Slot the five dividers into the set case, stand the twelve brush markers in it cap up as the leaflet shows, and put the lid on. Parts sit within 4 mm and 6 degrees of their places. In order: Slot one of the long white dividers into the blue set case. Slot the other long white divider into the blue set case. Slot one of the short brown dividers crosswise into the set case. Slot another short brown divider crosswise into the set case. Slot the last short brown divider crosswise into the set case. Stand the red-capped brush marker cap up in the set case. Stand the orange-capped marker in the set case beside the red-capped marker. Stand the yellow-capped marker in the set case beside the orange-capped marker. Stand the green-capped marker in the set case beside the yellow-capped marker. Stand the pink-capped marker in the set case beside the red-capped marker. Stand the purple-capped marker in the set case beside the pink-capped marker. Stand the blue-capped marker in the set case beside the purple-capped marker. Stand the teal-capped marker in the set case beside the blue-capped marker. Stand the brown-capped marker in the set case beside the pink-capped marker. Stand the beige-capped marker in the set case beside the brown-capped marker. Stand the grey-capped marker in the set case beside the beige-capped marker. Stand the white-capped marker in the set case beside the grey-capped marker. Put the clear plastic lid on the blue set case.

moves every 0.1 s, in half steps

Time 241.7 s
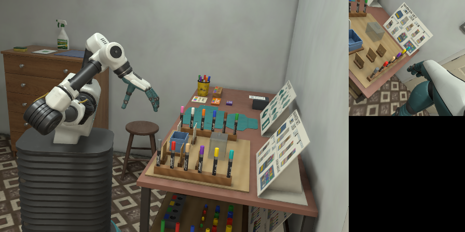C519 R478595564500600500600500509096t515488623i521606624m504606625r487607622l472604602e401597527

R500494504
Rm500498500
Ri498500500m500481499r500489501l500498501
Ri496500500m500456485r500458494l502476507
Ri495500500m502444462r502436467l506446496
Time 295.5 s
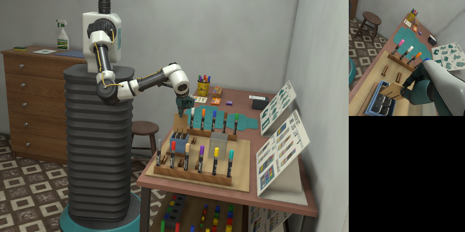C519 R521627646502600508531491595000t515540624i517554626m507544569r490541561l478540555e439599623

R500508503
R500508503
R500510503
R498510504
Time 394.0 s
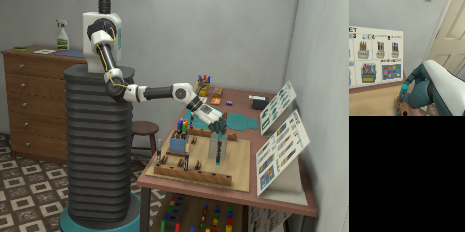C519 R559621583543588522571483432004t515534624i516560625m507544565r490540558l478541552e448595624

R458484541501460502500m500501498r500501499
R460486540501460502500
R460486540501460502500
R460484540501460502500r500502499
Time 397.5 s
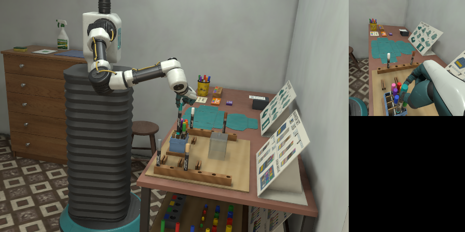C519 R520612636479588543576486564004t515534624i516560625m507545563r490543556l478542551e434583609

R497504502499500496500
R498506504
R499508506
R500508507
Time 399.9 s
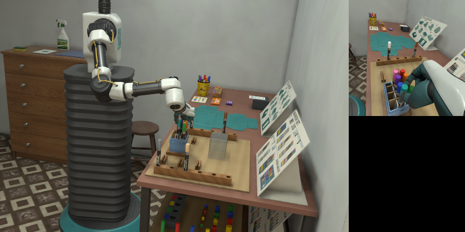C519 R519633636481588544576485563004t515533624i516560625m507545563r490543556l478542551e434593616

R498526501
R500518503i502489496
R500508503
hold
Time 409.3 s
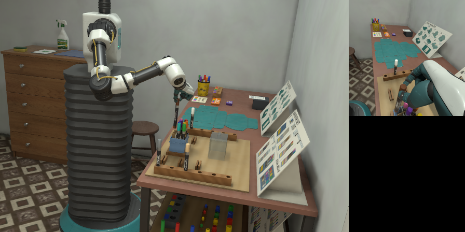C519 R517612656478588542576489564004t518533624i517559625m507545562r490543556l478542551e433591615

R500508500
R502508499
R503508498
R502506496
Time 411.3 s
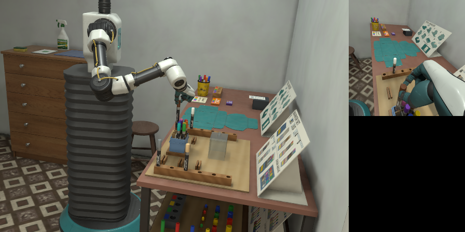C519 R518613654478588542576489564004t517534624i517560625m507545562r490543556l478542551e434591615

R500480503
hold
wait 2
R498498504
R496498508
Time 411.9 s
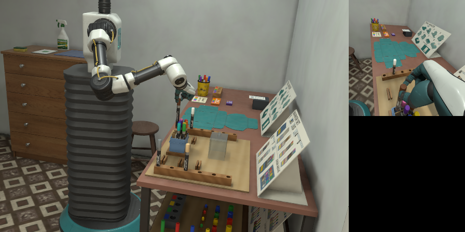C519 R518611654478588542576489564004t517534624i517560625m507545562r490543556l478542551e434590614

R494498512497500500500
R492498513
R494502509
R498504504
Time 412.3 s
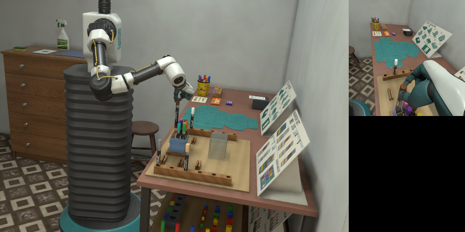C519 R517612655478589541576489564004t517534624i517560625m507545562r490543556l478542551e433591614

R500506500
R502508499
R502510499
R503508498
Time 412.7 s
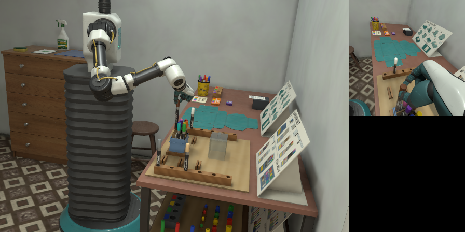C519 R518614655478589541576489564004t517534624i517560625m507545562r490543556l478542551e433592615

R503506498
R505504496
R504506495
R502506496
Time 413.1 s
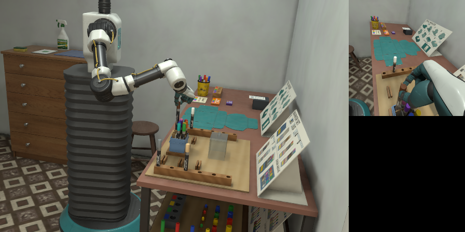C519 R518616654478588541576489564004t517534624i517560625m507545562r490543556l478542551e434593616

R500508500
R500508503
R500508503
R498508504
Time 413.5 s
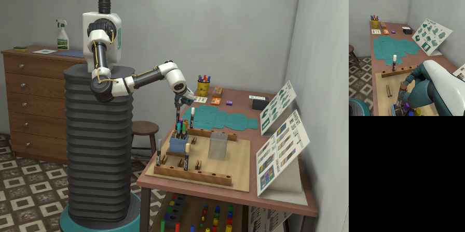C519 R519618653478589541576489564004t517534624i517560625m507545562r490543556l478542551e434594617

hold
hold
hold
R500508503
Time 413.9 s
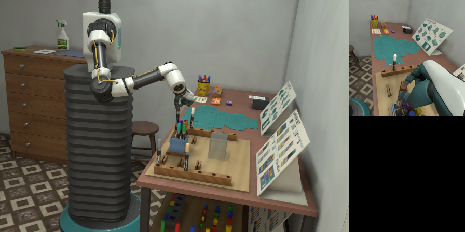C519 R518619653478589541576489564004t516534624i517560625m507545562r490543556l478542551e434594617

R500520503t501515495i501486495
R498532504t501514495
R499538506499500498500i501487496
R499542506t501513496i502488496
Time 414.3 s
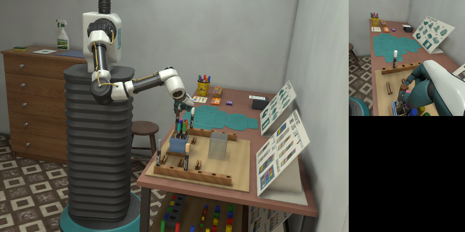C519 R518627654478589541576489564004t516534624i516560626m507545562r490543556l478542551e433598620

R498540504
R498538504t500512496
R498532504
R500526503i502488496
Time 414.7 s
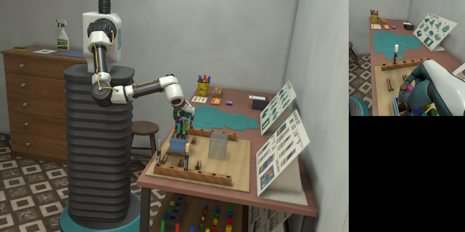C519 R518635654478589541576489564004t515534624i516560625m507545562r490543556l478542551e432602624

R500518503
R500508503
hold
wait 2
R498496501t501506498i501494498
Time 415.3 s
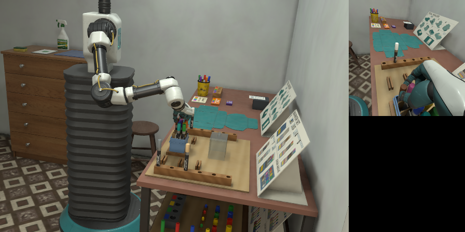C519 R518637654479589541576489564004t515534624i516560626m507545562r490543556l478542551e432603625

R497494500t501500500i500499500
R497492500t500498500i500502500
R496486498t500496500i500504500
R496474498t500493500i500508500m500500502r500499502l500499501
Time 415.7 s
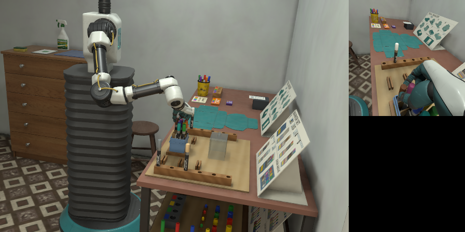C519 R518636654479589541576489564008t515531624i516562626m507545562r490543556l478542551e432602624

R498464494500502500500t500494500i499507500m500497504r500497503l501498505
R501462472502510499500t500496500i499504500m500499506r500498506l500499504
R506468444502520499500m500500506r500499504l501498504
R508482417502530499500m500500506l500499505
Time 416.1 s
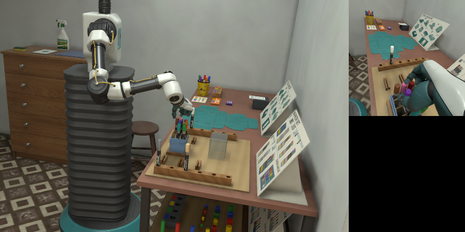C519 R518629647482589542580488558016t515525624i515568626m507544568r490540561l478540555e429594616

R509492401500534497500m500500502r500501504
R509496391500538497500m499500502
R509496391502538496500m499500502r500500502
R510498393502538496500r500500502
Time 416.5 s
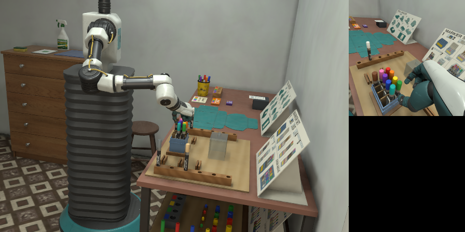C519 R521628625495588547593486535016t515525624i515568626m506544571r490541565l478539559e423580606

R511498394500538497500m500500502r500499501
R511496394502538499500m500500502
R510498396502538499500
R510498396500538497500
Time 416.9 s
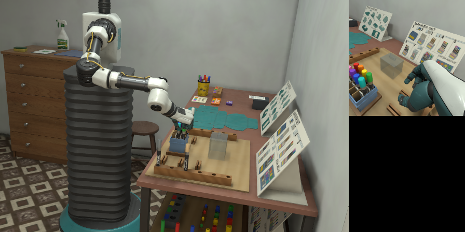C519 R524628602510588547598484508016t515525624i515568626m506543574r490540566l478539559e422572602

R508498397500538497500
R508500410500532497500
R508506424500528497500t500501500
R508524454500520500500
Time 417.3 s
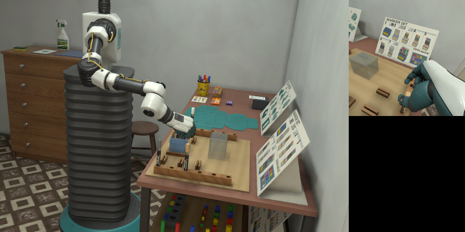C519 R526629582523587544597482485016t515525624i515568626m506543574r490540566l478539559e424573603

R508538484500512500500
R506540505
R504532509
R502516509
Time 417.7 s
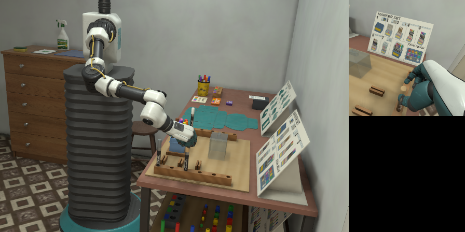C519 R528637580525587543596483479015t515526624i515568626m506543574r490540566l478539559e428580607

hold
hold
hold
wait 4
R498494504t500505500i500494500
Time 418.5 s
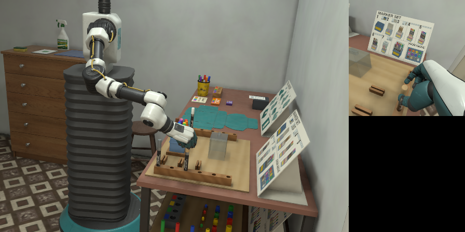C519 R528638580525587543596483479015t515526624i515568626m506543574r490540566l478539559e428581607

hold
Ri500494500
R500496503t500504500i501493500
Rt500504500i501494500
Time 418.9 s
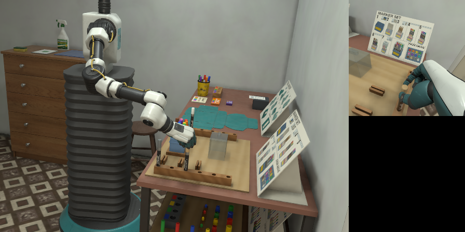C519 R528638580525587543596483479006t516531624i516561626m506543574r490540566l478539559e428581607

Ri501493500
Rt500505498i501493497l501500500
Rt501512496i502487495m500500497r500500497l501501498
Rt501518494i502483493
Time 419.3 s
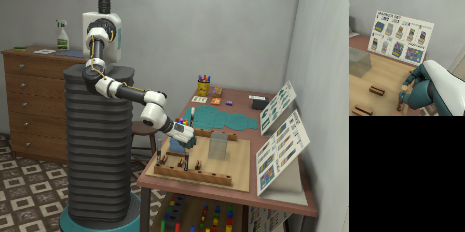C519 R528638580525587543596483479004t516532624i516558625m506543573r490540564l479539558e428581607

Rt501518494i502485494m500500497r500500497l501500497
R500486503t501518494i503484494m500500497r500500497l501500498
R498468504m500500497l501500498
R498448504m500500497r500500497l500500498
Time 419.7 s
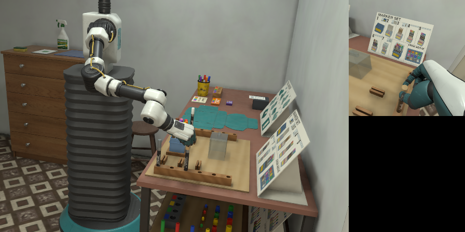C519 R528634580525587543596483479004t516532624i516559626m506544569r490540561l479540555e427579606

R496432505498498501500m500500497r500500497l500500498
R495434516500492500500
R488450534500482500500m500500497r500501497l500501498
R481468551498474501500
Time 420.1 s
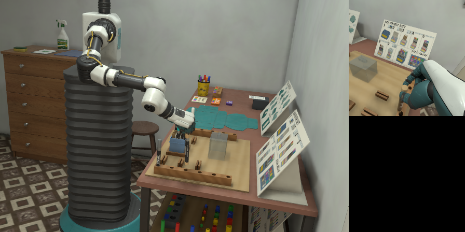C519 R526623585521587545598483488004t515533624i517558626m506544566r490540558l479540553e423569601

R478472564498466501500t503517494m500500497l500501498
R475474571500462503500
R475474573501460502500m500501498r500501499l500501499
R473474575501460502500
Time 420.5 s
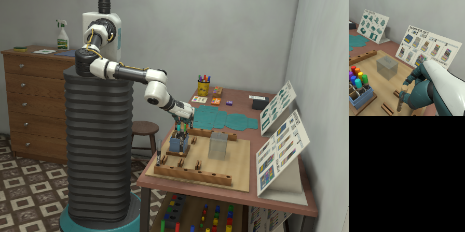C519 R521618599507587548598484515004t515533624i517559626m506544564r490541556l478541551e422562599

R473474575500460503500
R475474573500460503500r499502499
R476474575500460503500
R473476575500462503500
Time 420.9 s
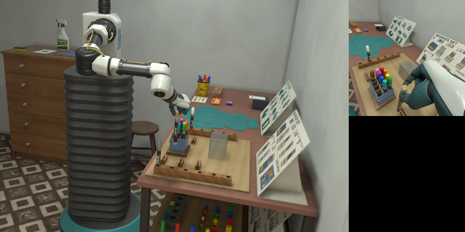C519 R515614614492588547590486542004t515533624i517559626m506545563r490543556l478542551e422561599

R473476575498462501500
R481478581501464502500
R491482596501470502500
R506492605500480500500
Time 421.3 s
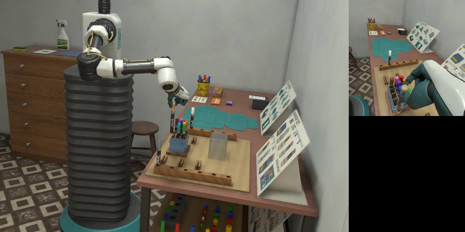C519 R511610632480588543577487562004t515533624i517559626m506545563r490543556l478542551e424566600

R517498607500490500500
R522502591
R520502567
R511500542
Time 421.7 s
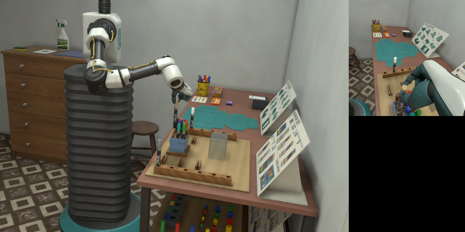C519 R515611649479588543576487564004t515533624i517559626m506545563r490543556l478542551e429582608

R503498518
hold
Rt504517495
hold
